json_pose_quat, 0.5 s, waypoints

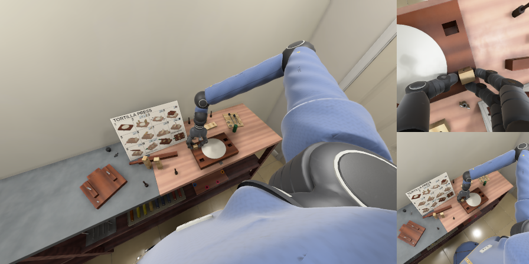R 599 -301 937, -3 13 -99, 44 89 11, 25, tips 0 -22 173, 15 36 179, -15 16 174. Base. Head -30 49. Camera 124 -47 1702, 57 -32 -76, -50 -87 0
{"arm": {"position": [0.599, -0.301, 0.937], "rotation": [0.028, -0.222, -0.973, -0.063], "gripper": 0.025, "thumb": [0.000, -0.022, 0.173], "index": [0.015, 0.036, 0.179], "middle": [-0.015, 0.016, 0.174]}, "base": [0.000, 0.000, 0.000], "head": [-0.520, 0.850]}

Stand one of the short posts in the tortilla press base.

{"arm": {"position": [0.599, -0.302, 0.947], "gripper": 0.055, "thumb": [0.000, -0.045, 0.178], "index": [0.015, 0.033, 0.179], "middle": [-0.015, 0.031, 0.178]}}
